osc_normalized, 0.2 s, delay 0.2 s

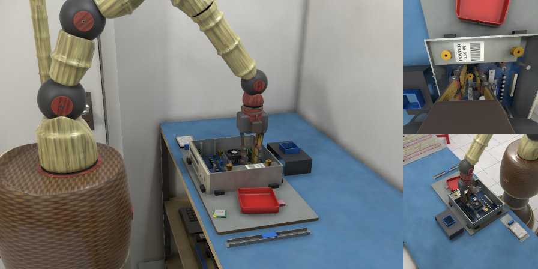R 598 48 60, 1 1 -100, -100 -4 -1, 21. Camera 184 -1145 686, 19 90 -39, 98 -20 1

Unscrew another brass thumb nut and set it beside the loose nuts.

[0.054, -0.022, 0.001, -0.003, -0.002, 0.000, 0.70]
